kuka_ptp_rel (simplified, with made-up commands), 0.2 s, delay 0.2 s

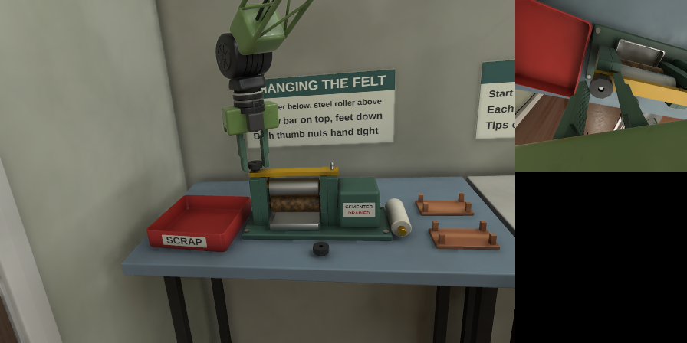R joints -12 50 74 0 56 -165, 1003 206 141, 0 0 -100, -5 -100 0, 37. Torso joints 594. Base. Camera 246 452 411, 90 -30 -33, -34 -93 -9

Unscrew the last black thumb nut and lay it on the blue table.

PTP_REL {A1 0.00, A2 -0.02, A3 0.01, A4 0.01, A5 -0.01, A6 4.17}
GRIP(41.5)
